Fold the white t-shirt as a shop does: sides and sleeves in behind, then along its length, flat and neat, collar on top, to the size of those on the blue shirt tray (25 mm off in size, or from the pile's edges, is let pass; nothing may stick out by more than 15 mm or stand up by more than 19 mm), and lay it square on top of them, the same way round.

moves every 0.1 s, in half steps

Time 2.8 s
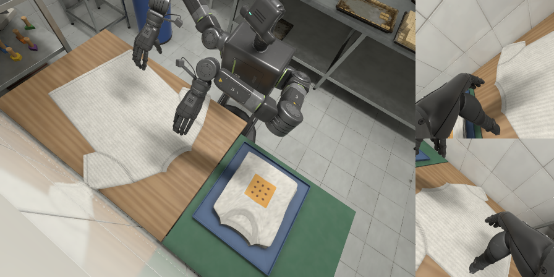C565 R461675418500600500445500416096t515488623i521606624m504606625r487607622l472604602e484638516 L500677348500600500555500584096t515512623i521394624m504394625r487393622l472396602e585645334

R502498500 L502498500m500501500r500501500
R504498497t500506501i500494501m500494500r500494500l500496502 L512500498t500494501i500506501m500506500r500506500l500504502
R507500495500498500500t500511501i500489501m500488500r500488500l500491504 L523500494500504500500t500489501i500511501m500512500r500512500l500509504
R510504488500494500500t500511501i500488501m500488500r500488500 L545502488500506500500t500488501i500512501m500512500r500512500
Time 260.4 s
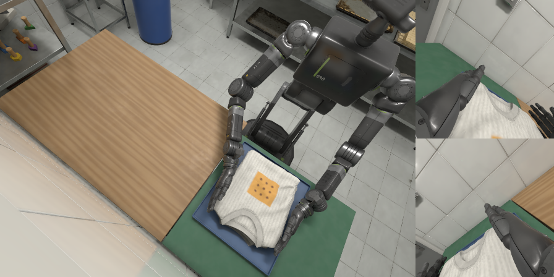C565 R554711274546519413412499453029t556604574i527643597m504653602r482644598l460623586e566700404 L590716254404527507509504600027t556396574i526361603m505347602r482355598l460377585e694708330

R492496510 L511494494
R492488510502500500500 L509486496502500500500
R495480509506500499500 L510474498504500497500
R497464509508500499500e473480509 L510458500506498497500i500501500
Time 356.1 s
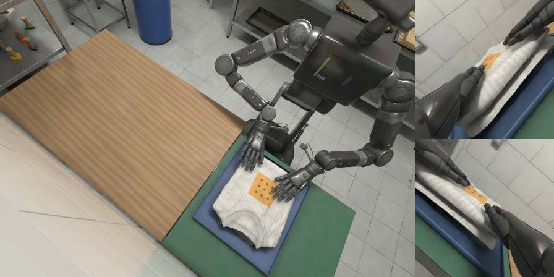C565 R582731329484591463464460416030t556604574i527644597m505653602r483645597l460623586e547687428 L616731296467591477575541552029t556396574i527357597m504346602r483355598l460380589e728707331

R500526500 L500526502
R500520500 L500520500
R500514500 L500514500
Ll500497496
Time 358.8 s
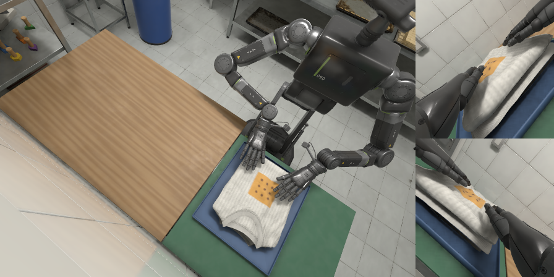C565 R582727329484591463465460416030t556604574i527644597m504654602r483645597l460623586e546685428 L616727296466591477575541552029t554395575i527357597m504346602r483355598l460377585e728706330

R508498478500482500500 L531500527500496500500t501500500e529500515
R512498467500480500500 L541498537500496500500
R518498462500482500500 L548498544500496500500
R519498460500482500500e498490468 L551498546500496500500t502501500
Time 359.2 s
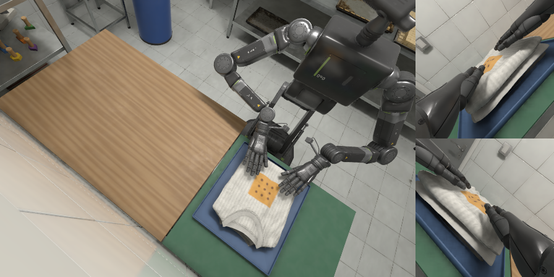C565 R584727323489591461476459412030t556604574i527644597m504654602r483645597l460623586e545684425 L624727302467591476573541555029t555396575i527357597m504346602r483355598l460377585e735707335

R518498462500480500500e498486468 L550500544500496500500t501500500
R512498467500480500500 L543500537500496500500
R512498474500482500500 L534500531500496498500t499500500
R505502485500486500500 L518500519t501500500
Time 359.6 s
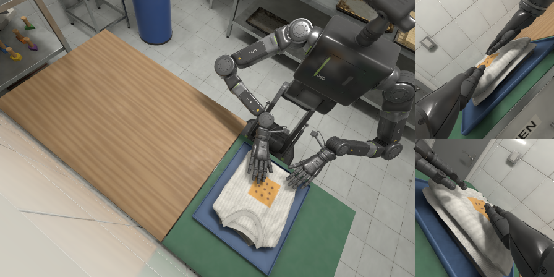C565 R587727317494591460486459410030t556604574i527644597m504654602r483645597l460623586e545681420 L632727309467591475572541556030t557396574i527357597m504346602r483355598l460377585e743707341

R501504494 L507502507500498500500t499499500
R498510500 L502510500t499500500
R500514502 L500516500t499500500
R502520502 L500522502
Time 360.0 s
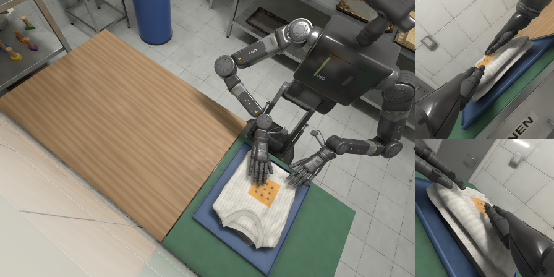C565 R588729316496591460491459409030t556604574i527644597m504654602r483645597l460623586e545681420 L633729311468591475571541557029t556396574i527357597m504346602r483355598l460377585e744707343

R500526500500498500500 L500526502
R500528500 L500526500
R500524500 L498524500
R500518500 L498518500
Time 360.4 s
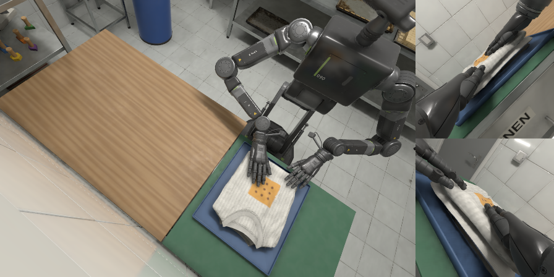C565 R588734316496591460492460409030t556604574i527644597m504654602r483645597l460623586e546684420 L633734311468591475571541557030t556397574i527357597m504346602r483355598l460377585e745708345

R500512500 L500514500
R500508500 L500508500
R500504500
Rr499500500
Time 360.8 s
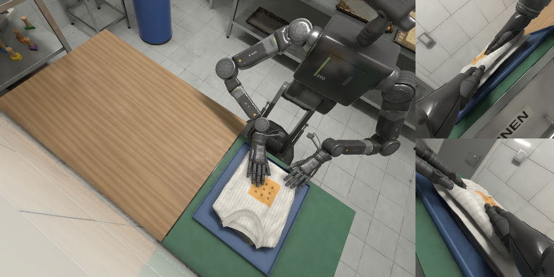C565 R588736316496591459492459409030t556604574i527644597m504654602r483645597l460623586e547685421 L633736311468591475571541557030t556397574i527357597m504346602r483355597l460377585e745708346

hold
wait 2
R500494500 L500494500
R500490500 L500488500
R500482500 L500480500
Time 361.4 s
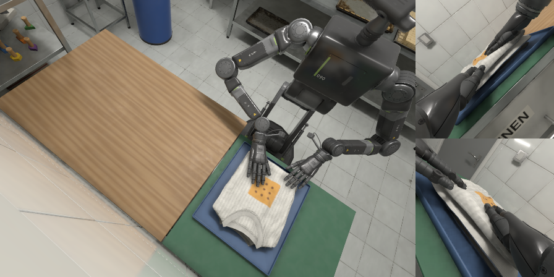C565 R588735316496591460492459409030t556604574i527644597m504654602r482645597l460623586e547685421 L633735311468591475571541557030t556397574i527357597m504346602r483355597l460377585e745708345

R500476500 L500476500
R500470500e489480496 L500470500
R500468500e489478496 L500468500
R500470500e491482497 L500470500500500498500
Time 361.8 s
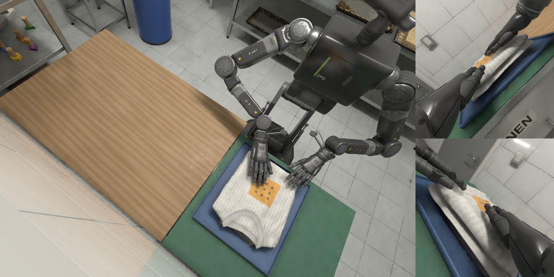C565 R588730316496591460492459409030t556604574i527644597m504654602r482645597l460623586e545682420 L633730311468591475571541557030t556397574i527357597m504346602r483355597l460377585e744707343

R500476502e494488499 L500476500
R501486506500502500500 L498486500500504500500
R502494512500504500500 L496492503500506500500
R507496527500508498500 L491498504500510500500
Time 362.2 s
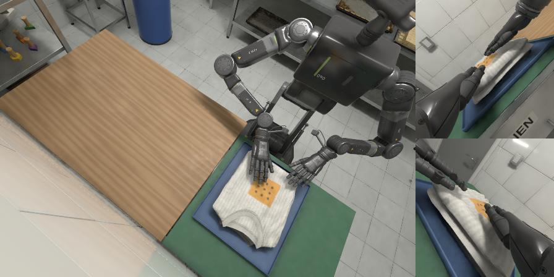C565 R588727317495591460490459409030t556604574i527644597m504654602r482645597l460623586e544680420 L633727311468592475573540555030t556397574i527357597m504346602r483355597l460377585e744706341

R510498543500508500500 L485498509500512500500
R515500560500508500500 L480500512500512500500
R516500568500508500500 L476498514500512500500
R516498570500510500500e497508541 L474498515500512500500
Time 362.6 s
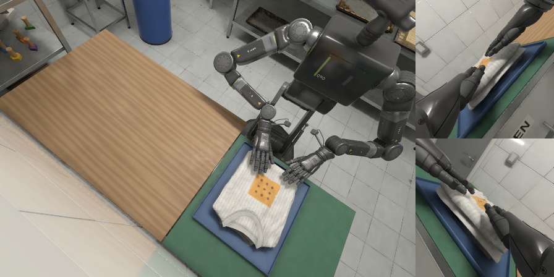C565 R591727329493591460484459410030t556604574i527644597m504654602r482645597l460623586e545683427 L629727313466592478577540549030t556397574i527357597m504346602r483355597l460377585e742706339

R516498566500510500500e498504537 L478498514500514500500
R514500554500508500500 L482500511500514500500
R511500541500508500500 L487500506500512500500
R506502521 L492502503500508500500
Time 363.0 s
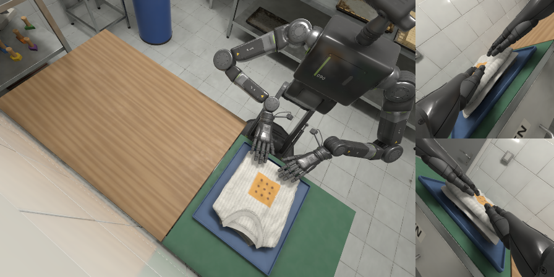C565 R593727339491591460479459411030t556604574i527644597m504654602r482645597l460623586e545684434 L625727315465592481581540542030t556397574i527357597m504346602r483355597l460377585e740705336

R501504508 L498504500
R498512500 L500510498500502502500
R500518500 L500516500
R502524500 L500524500
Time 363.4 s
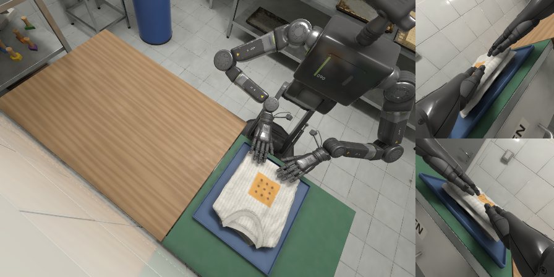C565 R593730339491591460479459411030t556604574i527644597m504654602r482645597l460623586e546685435 L625730315464591481582541541030t556397574i527357597m504346602r483355597l460377585e741705336

R502526500 L500526500e503502504
R500526500 L500526500
R500524500 L500522500
R500518500 L500518500
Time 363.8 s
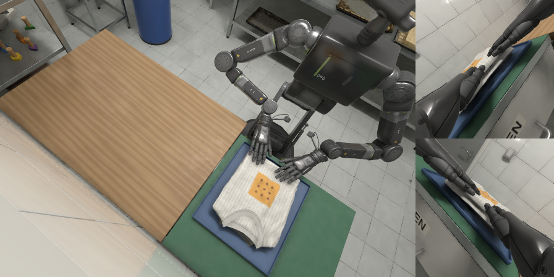C565 R593735339491591460479459411030t556604574i527644597m504654602r482645597l460623586e547688435 L625735315464591482582541541030t556397574i527357597m504346602r483355597l460377585e741706337

R500512500 L500514500
R500506500
hold
hold
Lm500501500
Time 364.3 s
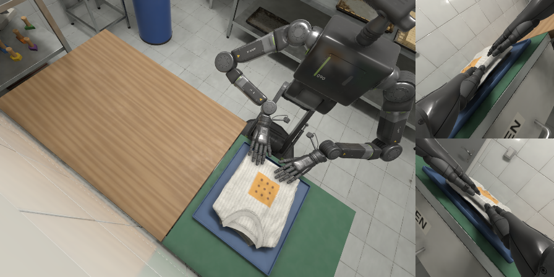C565 R593736339491591460479459411030t556604574i527644597m504654602r482645597l460623586e547688436 L625736315464591481581541541030t556397574i527357597m504346602r483355597l460377585e741706338

hold
R500498498 L500498500
R500494498i500499500 L500494500
R500488498 L500488498
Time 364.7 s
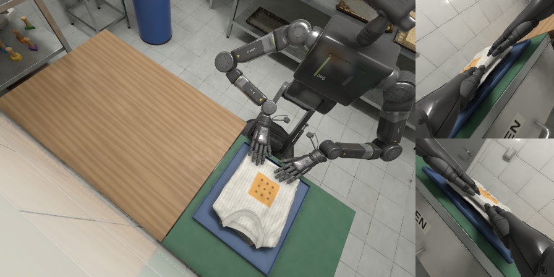C565 R593736339491591460479459411030t556604574i527644597m504654602r482645597l460623586e547688435 L625736316464591481582541541029t556397574i527357597m504347602r483355597l460377585e741706338

R500482500502502500500 L500484498
R500476500 L500476498
R500470498e490484492 L500470500
R498464498502500500500 L500464500502500498500
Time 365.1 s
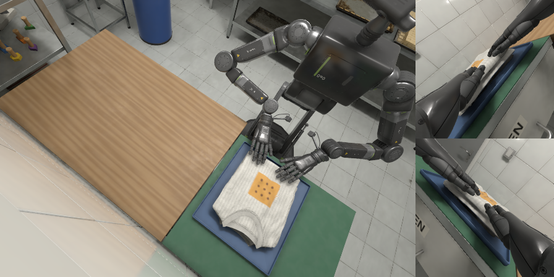C565 R593732339490591461478460411029t556604574i527643597m504654602r482645597l460623586e546687435 L625732315464591481582541541029t556397574i527357597m504347602r483355597l460377585e741705336

R500462498 L498462498502498498500
R495460497504504499500 L497462494503494495500
R491456494508508497500 L496456491503490495500
R486452488509510496500 L495454485505486493500
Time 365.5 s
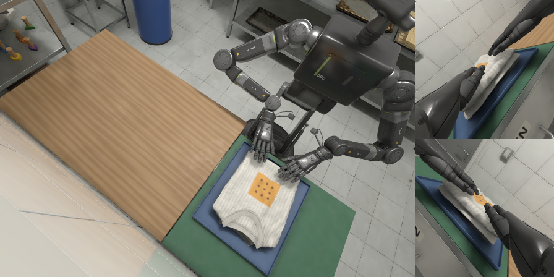C565 R592724338490593463476462411029t556604574i527643597m504654602r482645597l460623586e545684432 L625724315467593482581538545029t556397574i527357597m504347602r483355598l460377585e738704333

R481452487509508496500 L496450476507484493500
R479452485509508496500 L495450474507484493500
R477450484509510496500e487470470 L495450474507484493500
R479450483509510496500e488470468 L497452474506484491500
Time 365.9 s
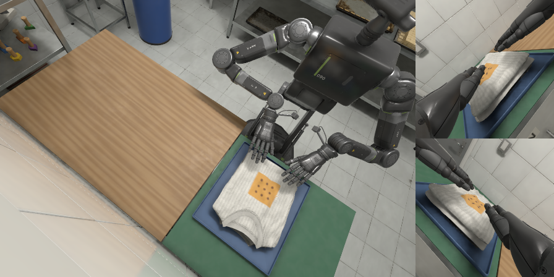C565 R589716336491595469470468410029t556604574i527643597m504654602r482645597l460623586e542679427 L624716311472595483578533554029t556397574i527357597m504347602r483355598l460377585e731704328

R479450483508510499500e490470469 L499450472506484491500
R477450484508510499500 L499448470505484493500
R476448482509510496500 L501448469505484493500
R476448480509510496500 L503450469507484493500
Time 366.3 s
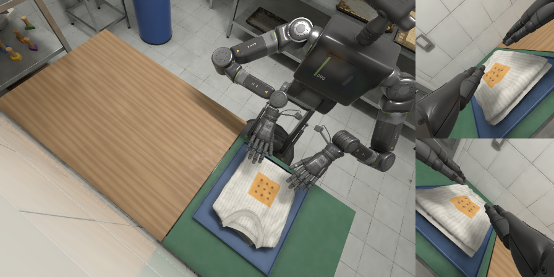C565 R584706333491597477462475411029t556604574i527643597m504654602r482645597l460623586e541673422 L624706304480597484572526564029t556397574i527357597m504347602r483355598l460377585e722702323

R476448480509510496500 L504448467506484491500
R474450478509510496500 L504448465505484491500
R474448478509510496500 L504448463505484491500
R476450480508508497500 L506450462505486493500
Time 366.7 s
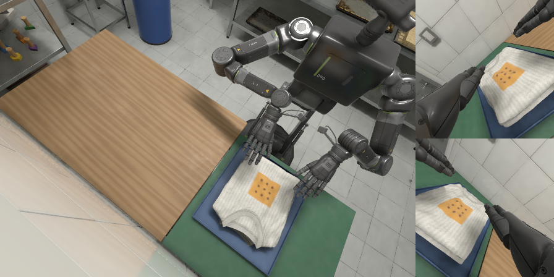C565 R579696329493598484456482412029t556604574i527643597m504654602r482645597l460623586e540668416 L625696297487598487566519573029t556397574i527357597m504347602r483355598l460377585e713697316

R478454481508508499500 L506454466505488495500
R481462485506506499500 L508462474503490495500
R488470488504504499500 L505472481503492495500
R491482494502504500500 L504482489502494498500
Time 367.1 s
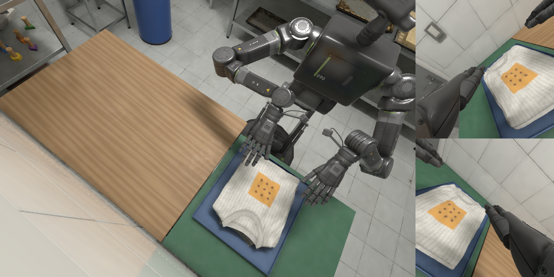C565 R575689326493599488452486413029t556604574i527643597m504654602r482645597l460623586e540664412 L626689292491599489562514577029t556397574i527357597m504347602r483355598l460377585e708692312

R498490498e497488494
Le503494493
hold
hold
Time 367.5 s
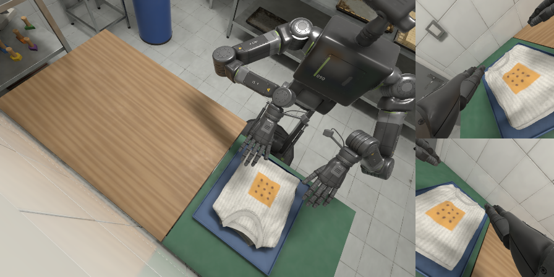C565 R574688325493599489451487414029t556604574i527643597m504654602r482645597l460623586e540662411 L626688291492599489560514579029t556397574i527357597m504347602r483355598l460377585e708691311

L500498502
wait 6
R494496509 L512496498
R485492519 L525492494
R477490529 L539490489
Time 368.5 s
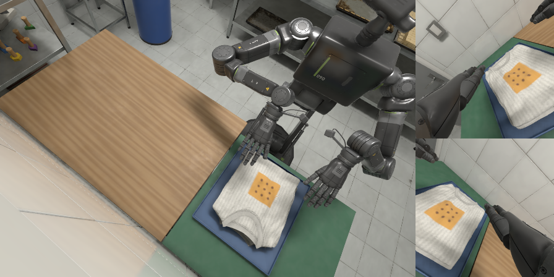C565 R573688326493599489451487414029t556604574i527643597m504654602r482645597l460623586e539662413 L627688290492599489560514579029t556397574i527357597m504347602r483355598l460377585e709691311

R474488535 L546488486
R470488540 L550488485
R469486540 L552488485
R468488538 L552486485
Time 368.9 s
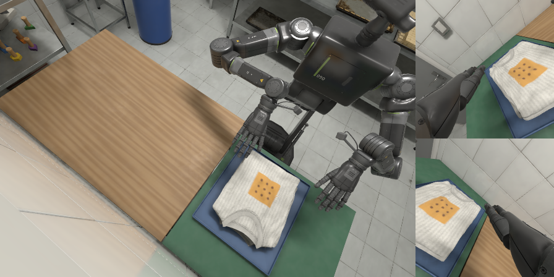C565 R567685333493599488451487414029t556604574i527643597m504654602r482645597l460623586e536660422 L637685287492599489560514579029t556397574i527357597m504347602r483355598l460377585e718690311

R468488538 L552486483
R469488540 L552486483
R468488538498498500500 L550488485
R473490533 L543490488
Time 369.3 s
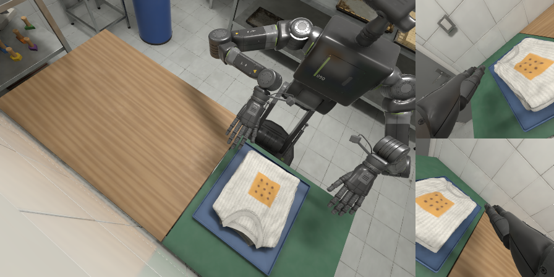C565 R561684341493599488451486414029t556604574i527643597m504654602r482645597l460623586e534658433 L647683284492599489560514579029t556397574i527357597m504347602r483355598l460377585e727688312

R480490526 L533492490
R491494516 L519494495
hold
hold
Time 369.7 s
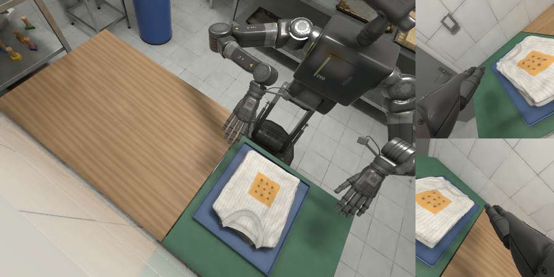C565 R558682344493599488452486413029t556604574i527643597m504654602r482645597l460623586e534657438 L652682282492599489560514579029t556397574i527357597m504347602r483355598l460377585e731687312

hold
R500498500
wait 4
R501502494 L496502499
R502504487 L487504498500502500500
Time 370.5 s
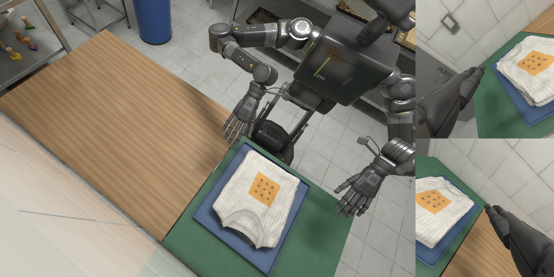C565 R558683344493599488452486414029t556604574i527643597m504654602r482645597l460623586e534657438 L651682282492599489560514579029t556397574i527357597m504347602r483355598l460377585e731687312

R504510479498498500500 L479510496500504502500
R505512473 L474512492498506502500
R506518466498498500500 L468516491498506502500
R505520460498496500500 L462520491498506502500
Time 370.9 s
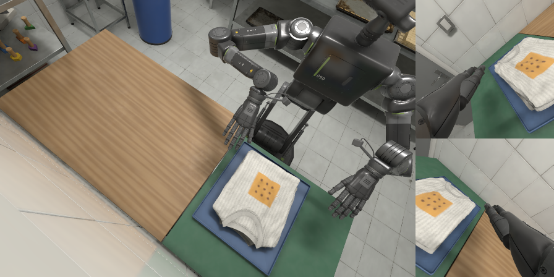C565 R558685338493599487453485413029t556604574i527643597m504654602r482645597l460623586e535659433 L646685281491599489563515577029t556397574i527357597m504347602r483355598l460377585e728689312

R506524456496496503500e505512469 L456522490498508502500
R505526450494496503500 L452526490496510503500
R507528448494496503500 L449528489496510503500
R507530450496494501500 L449530489497510505500
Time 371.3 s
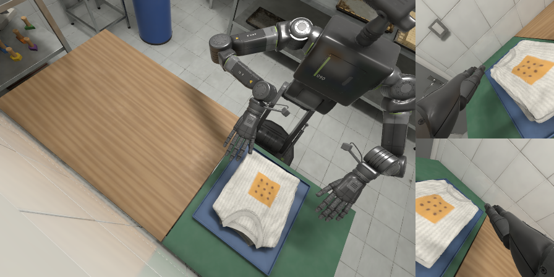C565 R559691329492598484455482412029t556604574i527643597m504654602r482645597l460623586e536662426 L637690279489599488567516573029t556397574i527357597m504347602r483355598l460377585e723691313

R508530452496494501500 L451530488497510505500
R508530454494494503500 L454530490497510505500
R506530456494496503500 L454532492496510503500
R507530458494496503500 L456532494496510503500
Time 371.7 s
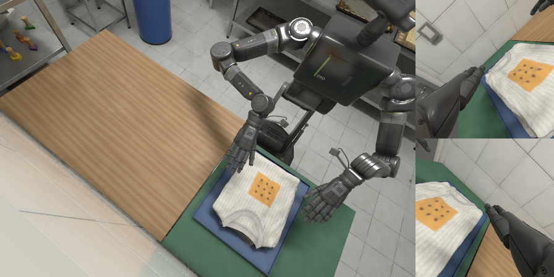C565 R561697319492598481459480411029t556604574i527643597m504654602r482645597l460623586e538666420 L627697276486598487571519567029t556397574i527357597m504347602r483355598l460377585e718694314

R506530462494496501500 L460530493497510505500
R506532464496494503500 L462530494497510505500
R504532467496494503500 L464532494497510505500
R505532469494496503500 L465532496496510503500
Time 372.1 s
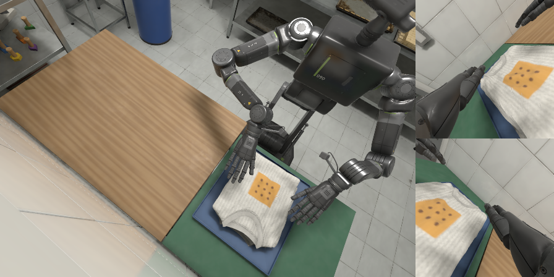C565 R561703312491597479463477410029t556604574i527643597m504654602r482645597l460623586e541670416 L619703275483598486575522562029t556397574i527357597m504347602r483355598l460377585e714696315

R503532471494496501500 L467534496496510503500
R503532473496496501500 L469532497496508503500
R502532475496498501500 L471534497498506502500
R504536477496498501500e511514484 L469536499498504502500
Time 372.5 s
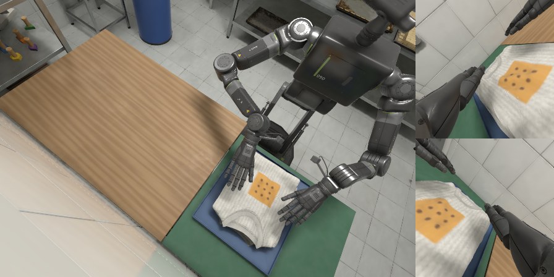C565 R562709306491597476465475410029t556604574i527643597m504654602r482645597l460623586e543674413 L613709274481597486578524557029t556397574i527357597m504347602r483355598l460377585e711697317

R504536477496498503500 L469536499499504504500
R504536477496498503500 L471538499498504502500
R502534479496498501500 L473538499498504502500
R501534484496498501500 L475536498498504502500
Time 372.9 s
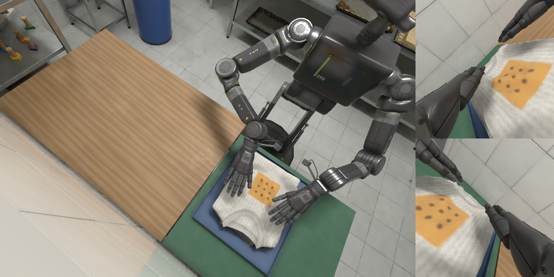C565 R562718301490596474466472410029t556604574i527643597m504654602r482645597l460623586e546677410 L606718273479597486580525555029t556397574i527357597m504347602r483355598l460377585e707700318

R502532487496498501500 L482534499498504502500
R503530491496498503500 L488530500498504502500
R503528495 L494528501
R502524498 L498524502498502502500
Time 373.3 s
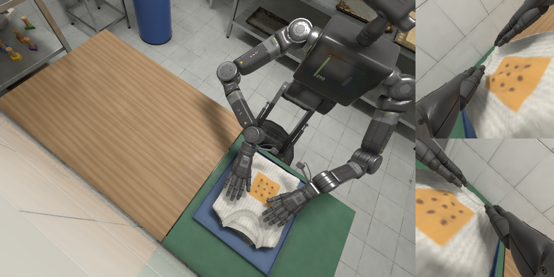C565 R562724299490595472468470410029t556604574i527643597m504654602r482645597l460623586e548681409 L603724273477596486581527552029t556397574i527357597m504347602r483355598l460377585e705701320

R500520500 L500522502
R500520502 L500520502
R502522502 L500520502
R502520502 L500520502
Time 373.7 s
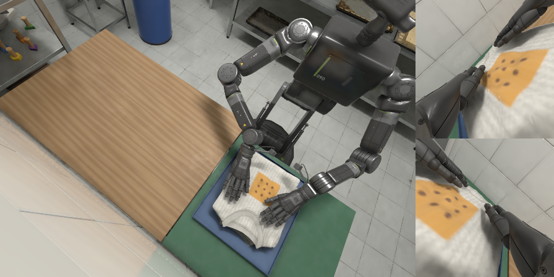C565 R562729299490595472468470410029t556604574i527643597m504654602r482645597l460623586e549683409 L603729273477596485581527552029t556397574i527357597m504347602r483355598l460377585e705702321

R502516500 L502518502
R500516502 L502516502
R500516502 L502516502
R500514502 L500514502
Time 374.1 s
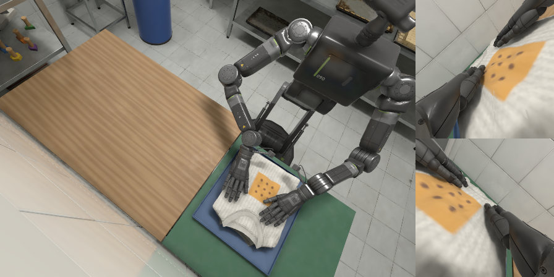C565 R562733298490595472468470410029t556604574i527643597m504654602r482645597l460623586e551685409 L603733273477596485581527552029t556397574i527357597m504347602r483355598l460377585e706703323

R502508502 L500510500
R502506502 L502508500
R500506502 L502506502
R500506500 L502504502
